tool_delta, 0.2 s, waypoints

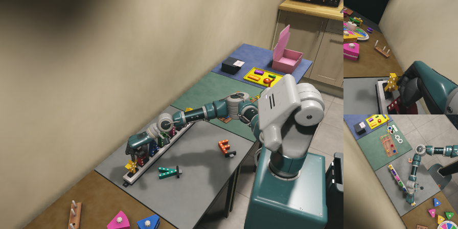R -206 936 813, -30 94 -18, -91 -34 -25, 0, tips 21 44 80, 17 47 124, 6 44 75, -10 40 66, -23 38 60. Base. Camera 1045, -2 64 77, 100 4 0

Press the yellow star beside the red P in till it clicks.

R501492518502500500500t500500500i499501500m500500500r500500500l500500500 B500500500
